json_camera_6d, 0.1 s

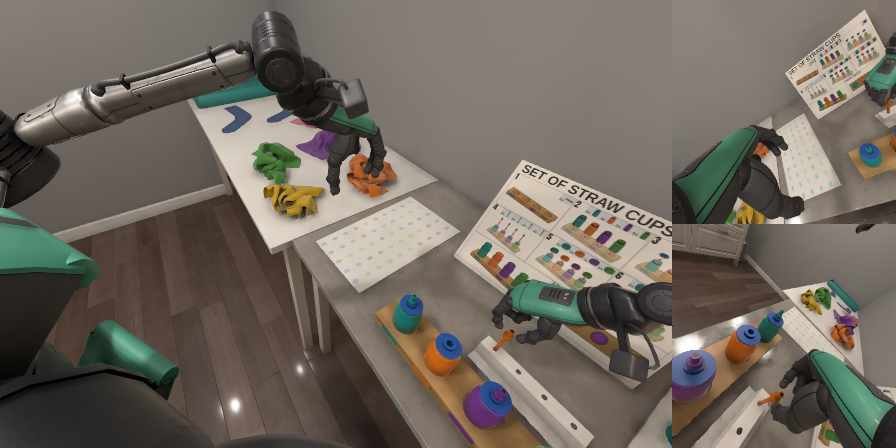R 324 197 504, 1 73 68, -71 -48 52, 13, tips 15 27 124, 15 66 125, 6 44 74, -10 40 66, -21 39 60. L 31 -78 461, 2 73 69, -77 45 -45, 68, tips 15 -5 125, 24 -88 125, 6 -88 125, -10 -40 66, -21 -39 60. Base. Head 28 42. Camera 613, -1 -73 -69
{"right": {"position": [0.324, 0.197, 0.504], "rotation": [-0.706, 0.487, -0.514, -0.708, -0.479, 0.519], "gripper": 0.013, "thumb": [0.015, 0.027, 0.124], "index": [0.015, 0.066, 0.125], "middle": [0.006, 0.044, 0.074], "ring": [-0.010, 0.040, 0.066], "little": [-0.021, 0.039, 0.060]}, "left": {"position": [0.031, -0.078, 0.461], "rotation": [0.638, 0.522, -0.566, -0.770, 0.448, -0.455], "gripper": 0.068, "thumb": [0.015, -0.005, 0.125], "index": [0.024, -0.088, 0.125], "middle": [0.006, -0.088, 0.125], "ring": [-0.010, -0.040, 0.066], "little": [-0.021, -0.039, 0.060]}, "base": [0.000, 0.000, 0.000], "head": [0.483, 0.741]}

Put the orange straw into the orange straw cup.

{"right": {"position": [0.324, 0.197, 0.503], "rotation": [-0.706, 0.487, -0.514, -0.708, -0.479, 0.519], "gripper": 0.011, "thumb": [0.015, 0.029, 0.124], "index": [0.015, 0.066, 0.125], "middle": [0.006, 0.044, 0.073], "ring": [-0.010, 0.040, 0.066], "little": [-0.021, 0.039, 0.060]}, "left": {"position": [0.031, -0.078, 0.461], "rotation": [0.638, 0.522, -0.566, -0.770, 0.448, -0.455], "gripper": 0.068, "thumb": [0.015, -0.005, 0.125], "index": [0.024, -0.089, 0.126], "middle": [0.006, -0.088, 0.125], "ring": [-0.010, -0.040, 0.066], "little": [-0.021, -0.039, 0.060]}, "base": [0.000, 0.000, 0.000], "head": [0.482, 0.741]}
